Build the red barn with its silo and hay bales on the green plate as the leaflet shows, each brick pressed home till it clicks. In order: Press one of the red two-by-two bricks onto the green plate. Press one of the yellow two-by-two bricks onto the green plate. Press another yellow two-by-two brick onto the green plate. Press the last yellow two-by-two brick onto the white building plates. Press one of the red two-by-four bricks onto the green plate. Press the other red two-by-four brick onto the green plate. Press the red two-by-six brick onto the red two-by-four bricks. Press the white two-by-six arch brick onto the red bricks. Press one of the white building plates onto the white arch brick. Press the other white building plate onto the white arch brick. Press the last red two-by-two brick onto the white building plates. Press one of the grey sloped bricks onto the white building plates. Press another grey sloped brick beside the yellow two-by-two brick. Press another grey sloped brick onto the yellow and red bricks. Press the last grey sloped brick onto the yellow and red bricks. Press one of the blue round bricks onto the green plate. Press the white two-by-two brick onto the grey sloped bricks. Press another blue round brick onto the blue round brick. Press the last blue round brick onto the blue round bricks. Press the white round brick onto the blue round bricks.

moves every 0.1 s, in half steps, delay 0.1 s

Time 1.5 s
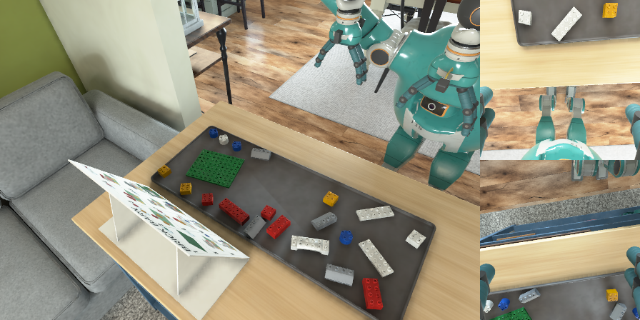C546 R565629460500600500572500431126t500425646i512574647m488574647e560587532 L602620394500600500429500570126t500575645i512426647m488426647e669581364

hold
B500499500
B501497501
B502493502
B502490503
B503487504
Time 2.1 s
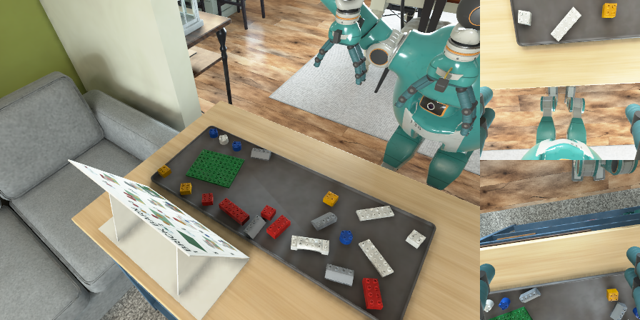C546 R564629460500600500573500431126t500425646i512574647m488574647e559587532 L601620395500600501429500570126t500575645i512426647m488426647e668581365

B504483505
B504480506
B505478507
B506475508
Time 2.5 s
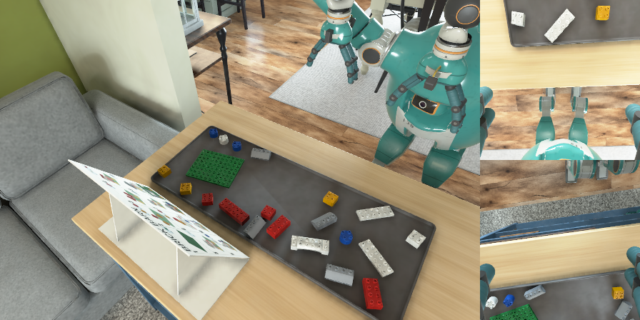C546 R558629462500600501574500432126t500425646i512574647m488574647e552587534 L596620397500600501428500569126t500575645i512426647m488426647e663581369

B506472509
B506470510
B507468510
B508467511
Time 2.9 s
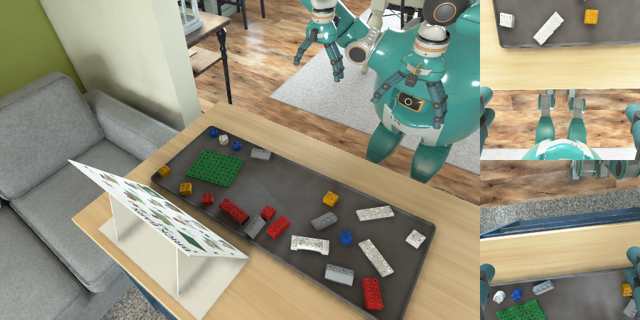C546 R548629465500600500575500434126t500425646i512574647m488574647e540587537 L588620402500600501426500567126t500575645i512426647m488426647e656581375

B509465511
B509463512
B508462512
B508462512
